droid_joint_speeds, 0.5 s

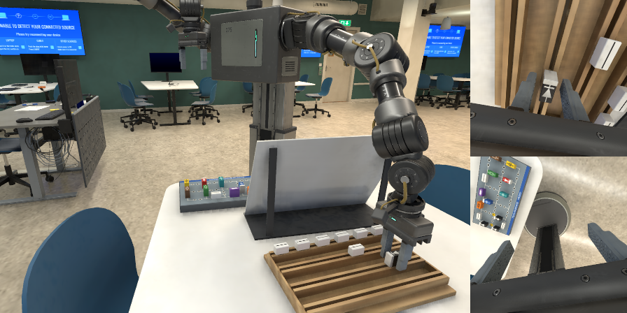R joints 119 15 -79 143 -76 31 -135, 301 -99 455, 0 0 -100, 0 -100 0, 110. L joints 69 59 -126 44 -39 26 -119, 419 705 50, 0 0 -100, -53 -85 0, 36. Torso joints 829. Base. Camera 1064 794 479, -71 -63 -32, -66 75 0

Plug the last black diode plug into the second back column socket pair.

[0.00, 0.00, 0.00, 0.00, 0.00, 0.00, 0.00, 0.00, -0.01, -0.01, 0.00, -0.02, 0.00, 0.02, -0.01, 1.00, 0.000, 0.000, 0.000, 0.000]
